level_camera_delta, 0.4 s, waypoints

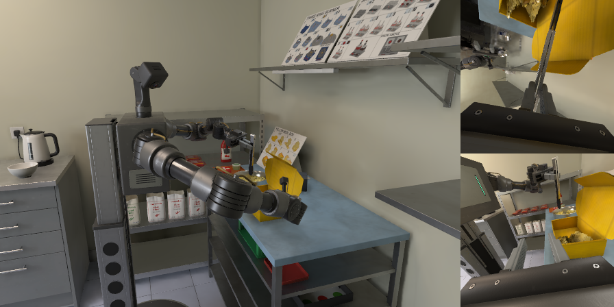R 116 456 1123, -41 10 90, 91 -1 42, 44. L 98 336 1445, 75 27 -61, 65 -14 74, 11. Base. Camera 1479, 0 25 97, 100 1 0

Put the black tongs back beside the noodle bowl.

R499499501 L509506653484529502494 B500500500
